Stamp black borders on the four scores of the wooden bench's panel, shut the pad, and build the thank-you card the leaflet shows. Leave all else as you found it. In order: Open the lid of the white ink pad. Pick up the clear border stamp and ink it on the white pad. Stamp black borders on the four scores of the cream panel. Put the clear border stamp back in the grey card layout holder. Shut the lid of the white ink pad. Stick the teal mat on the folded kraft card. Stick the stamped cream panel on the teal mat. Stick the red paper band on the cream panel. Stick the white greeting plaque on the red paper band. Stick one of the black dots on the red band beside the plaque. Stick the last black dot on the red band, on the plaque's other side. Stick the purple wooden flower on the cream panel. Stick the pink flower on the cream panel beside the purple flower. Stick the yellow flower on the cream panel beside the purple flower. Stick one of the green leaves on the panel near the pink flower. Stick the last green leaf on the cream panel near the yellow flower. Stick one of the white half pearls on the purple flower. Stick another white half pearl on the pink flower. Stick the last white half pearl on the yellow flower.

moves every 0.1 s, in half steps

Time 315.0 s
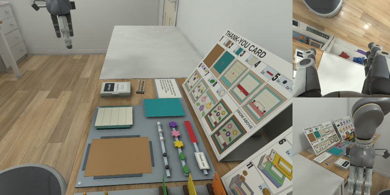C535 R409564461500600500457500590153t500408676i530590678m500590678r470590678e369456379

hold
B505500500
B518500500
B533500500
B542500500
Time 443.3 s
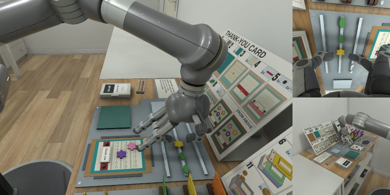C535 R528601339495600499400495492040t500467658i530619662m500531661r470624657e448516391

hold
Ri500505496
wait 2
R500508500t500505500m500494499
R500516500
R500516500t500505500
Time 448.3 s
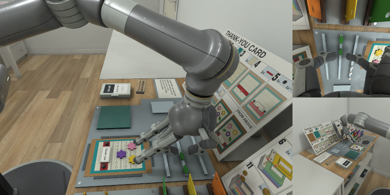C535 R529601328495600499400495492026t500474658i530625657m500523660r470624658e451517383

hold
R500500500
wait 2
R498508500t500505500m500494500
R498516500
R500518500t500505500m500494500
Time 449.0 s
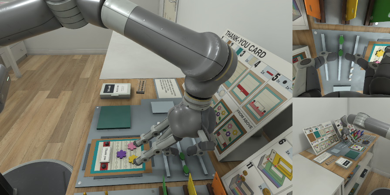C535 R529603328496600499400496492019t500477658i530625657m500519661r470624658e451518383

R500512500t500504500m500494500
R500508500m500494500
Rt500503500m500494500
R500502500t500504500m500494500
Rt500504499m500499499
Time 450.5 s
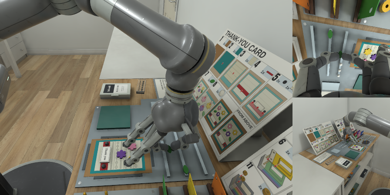C535 R516599331497600499402497479006t500482658i530614666m500511660r470613666e444508393

R381500526500460502500
R379500526500458502500
R391502524499462504500
R412506519499470504500
R446522512499482504500
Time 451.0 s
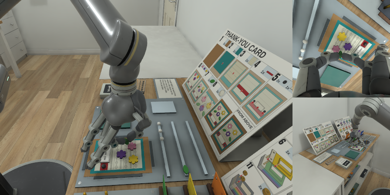C535 R488600337497600498414497448006t500482658i530612668m500511661r470609669e427489404

R477536505500492502500
R496532501
R498516500
R498506500
R500506500
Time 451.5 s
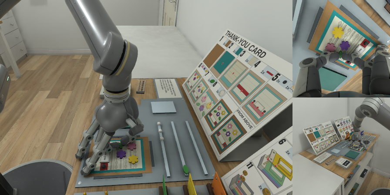C535 R483606338497600498418496443006t500482658i530612667m500511661r470609669e428490405

hold
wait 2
Rt500502499i500499501m500497499r500499500
R500500500t500501500i500501500m500499500r500499500
R500498500500500500500t500499500m500501500r500501500
R500492500t500497500i500499501m500503500r500501500
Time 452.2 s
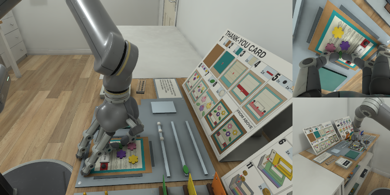C535 R483606338496600497418495443006t500482658i530612667m500511660r470608669e428491405

R502472498500502500500t500496500m500504500
R511458496500504500500t500492500i500504497m500511500r500505497
R535468485500510500500i500508493m500510500r500510493
R561484475500518500500t500496500i500509492r500512491
R585496463500528500500i500508493r500509493
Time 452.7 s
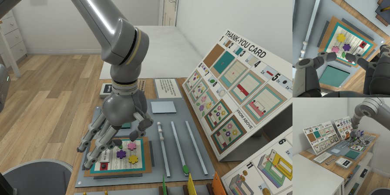C535 R491599335496600497413495450025t500475658i530618662m500522660r470618663e430492402

R602500455500534500500i500506495r500506495
R609502452500534500500
R611502452500536498500r500502498
R602500455501534496500i500501499
R591500462501528496500
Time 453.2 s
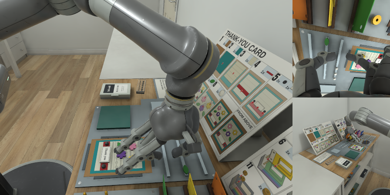C535 R517599323494600498402494479026t500474658i530624657m500523660r470624658e448511384

R563508473501520496500
R535514485501510496500
R517510495501504496500
R509504497
R503502496500502498500
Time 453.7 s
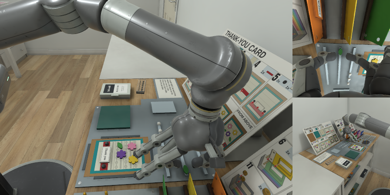C535 R529601318495600499400495492026t500474658i530624657m500523660r470624657e453519375

hold
R500500500
hold
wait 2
R500506500t500505500m500494500
R500514502
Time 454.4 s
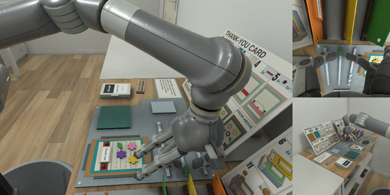C535 R530601318496600500400496493026t500474658i530624657m500523660r470624657e453519375

R498516502t500505500m500494500
R500512500t500504500m500494499
R500508500m500494500
Rt500503500m500495500
Rt500504500m500495500
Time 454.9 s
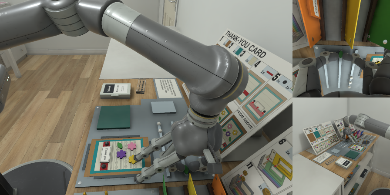C535 R529605318496600500400496493009t500481658i530624657m500513660r470624657e453520375

Rt500504500m500495500
Rt500505499m500500499
Rt500501499m500498498
Rt500502498i500496504m500495497r500496504
R498498498t500501498i500494505r500493506
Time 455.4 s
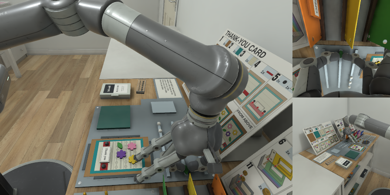C535 R529605318496600500400496493006t500483658i530624657m500512661r470624658e453520375

R496486499i500493506r500493506
R488472500500502500500i500492506r500495504
R467472503500508500500i500492506r500495504e487476528
R444482506500516500500i500493505r500495503e480472548
R418490509500528500500i500494504e474466563
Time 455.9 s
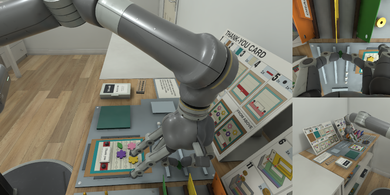C535 R522600318496600500400496499006t500482658i530612667m500511660r470614666e450514381

R395498512500536502500r500497502
R380500514500540502500r500496503
R378502513500540502500
R391502511501536504500
R413506511501530504500
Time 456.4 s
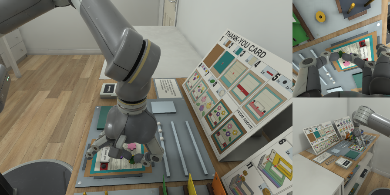C535 R494599322497600501405497532006t500482658i530609669m500511660r470609669e440505400

R448524506499518504500
R477538503499508504500
R494532499
R498516500
R500506500500500500500
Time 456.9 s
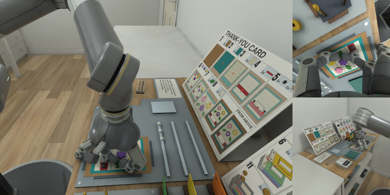C535 R484606323496600502410495543006t500482658i530609669m500511660r470608669e440508403

R500506500
hold
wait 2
R500502500t500502499m500497499
R500500500t500501500m500499500
R500498500t500499500m500501500
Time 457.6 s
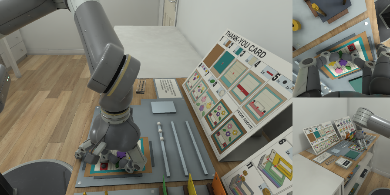C535 R484606323495600502410495543006t500482658i530609669m500511661r470609669e440508403

R500492500t500497500m500502500
R502474502t500496500m500504500
R507458509500496498500t500492500i500504497m500510500r500505497
R522466528500488500500i500510493m500511500r500510493
R539484551500480500500t500496500i500512491r500511491
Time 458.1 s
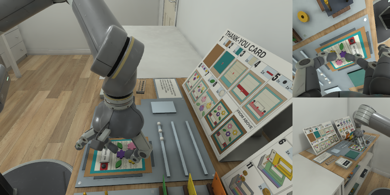C535 R486599326496600502408496539022t500475658i530613666m500520660r470614666e437504404

R556496571500474500500i500510492r500508493
R566498585500468500500i500507495r500507494
R571500592500464500500
R573500592500464500500i500502498
R568500585500468500500r500501499e500520516
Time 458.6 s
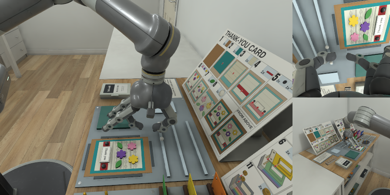C535 R504599349495600500401495509027t500474658i530624658m500524661r470624657e434506410

R557502576500472498500
R538508553500480498500
R520512527502488498500
R510512512
R505506505
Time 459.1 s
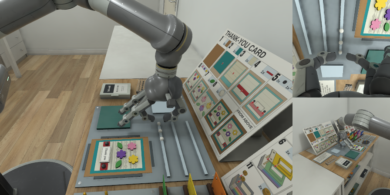C535 R514601361495600500400495493027t500474658i530624657m500524661r470624657e435510412

hold
hold
hold
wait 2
R498508500t500505500m500494499
R498518500
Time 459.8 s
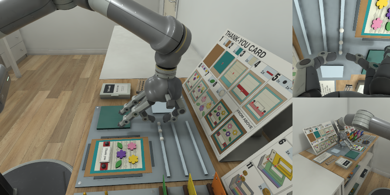C535 R514602361496600500400496493022t500476658i530624657m500521660r470624657e435510412

R500518500
R500514498t500503500m500495500
R500508500t500503500m500495500
R500504500t500503500m500495500
Rt500504500m500495500
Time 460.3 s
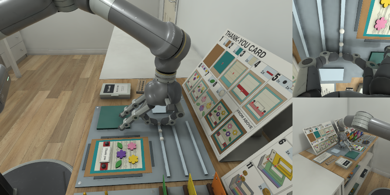C535 R514605361496600500400496493010t500481658i530624657m500514660r470624657e436512412

Rt500504499m500495500
Rt500505499m500495500
Rt500505500m500499500
Rt500500499m500499499
R498500500t500501498i500497503m500496497r500496503
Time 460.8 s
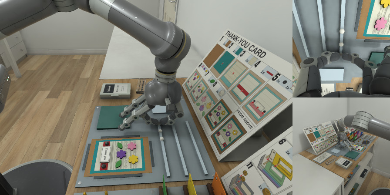C535 R514605361496600500400496493005t500484658i530624657m500512660r470624657e436512412

R496488499i500495504r500493506
R492474497t500502499i500493506m500496498r500492506
R480470485i500492506m500496499r500493506
R464478468i500493505r500492505
R446488443i500493505r500493505
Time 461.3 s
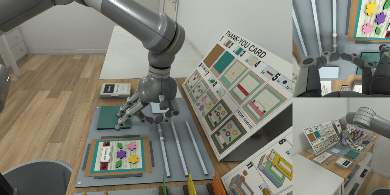C535 R508599356496600500400496493005t500483658i530614665m500511660r470612667e433507412

R433496425i500495504r500494504
R426500416500498502500i500495504
R422502413
R431502424e501482482
R445504439
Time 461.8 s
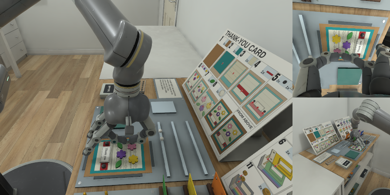C535 R490600336496600500400496492005t500483658i530608669m500510660r470608669e432498407

R467520463
R485534481
R495528493
R498512498
R500504500
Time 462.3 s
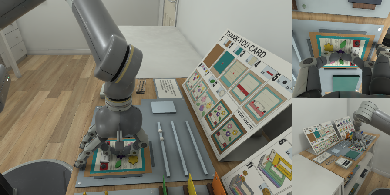C535 R485605330495600500400495492005t500483658i530608670m500510660r470608669e434500405

R500506502
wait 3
R500504502500500500500t500501499m500498499
R500502502t500500501m500499500
R500498502t500498500m500502500
R500492502t500497500m500503500
R505476505t500495500m500505500
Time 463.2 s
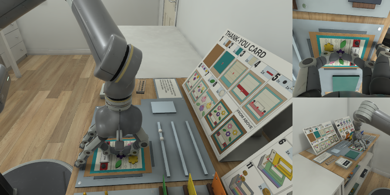C535 R485605330495600500400495492008t500481658i530608670m500512660r470608669e434499405

R515462510t500491500i500508494m500512500r500508495
R533470523t500494500i500512491r500512491
R554488541i500513491r500512491
R576498558i500509493r500509493
R587500566
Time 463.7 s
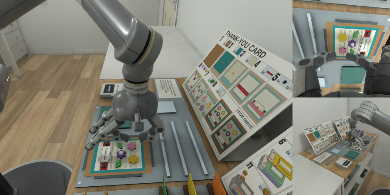C535 R497599339495600500400495492026t500474658i530621660m500524660r470622659e434501407

R585500564i500503497r500502498
R576502556r500501499
R553508539
R527512520
R513510510
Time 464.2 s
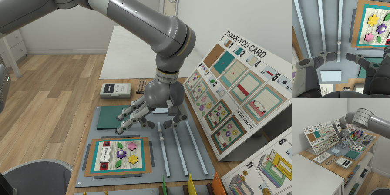C535 R514600352495600499400494492027t500474658i530624657m500524660r470624657e438509407

R505506505
hold
hold
hold
R502500500
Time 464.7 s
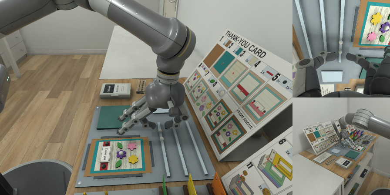C535 R515601353495600500400495492027t500474658i530624657m500524660r470625657e438509407

hold
hold
hold
R500508500t500505500m500495500
R500518500
R500518498t500505500m500495500
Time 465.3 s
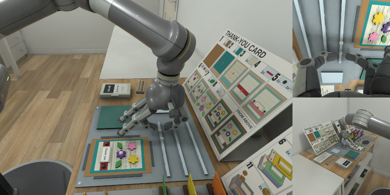C535 R515603353495600500400495492021t500477658i530624657m500520660r470625657e439510407

R500512498t500504500m500494500
R500506500m500495500
R500504500t500503500m500494500
Rt500504500m500494500
Rt500504500m500494500
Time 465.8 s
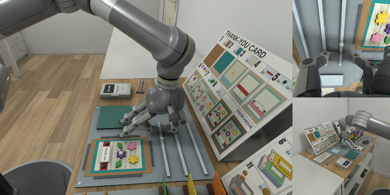C535 R515605353495600500400495492009t500481658i530624657m500513661r470625657e439511407

Rt500504499m500499499
Rt500505499m500500499
Rt500500499m500497498
R498498500t500501498i500496503m500494497r500496503
R496488499i500495505r500494505
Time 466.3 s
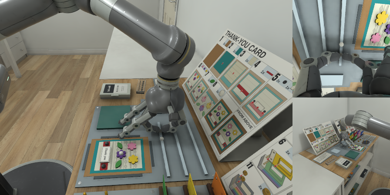C535 R515605353495600500400495492005t500484658i530624657m500512661r470624657e439511407

R492474499i500494505m500495498r500493506
R477472490i500492506r500492506
R459478477i500492506r500492506
R439488460i500493505e481474507
R425496446i500494504r500495503
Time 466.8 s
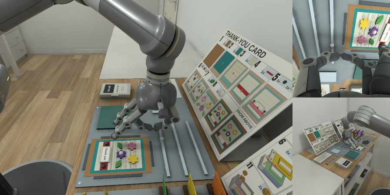C535 R506599348496600500400496492005t500483658i530613666m500511660r470612667e435505408

R427502448
R438506456
R460520471
R482534485i500499501r500499501
R495528495
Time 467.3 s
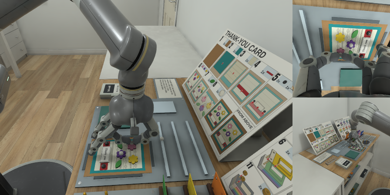C535 R492602338496600500400496492005t500483658i530609669m500511660r470609669e433501407

R498514500
R498504500
R500506500
hold
hold
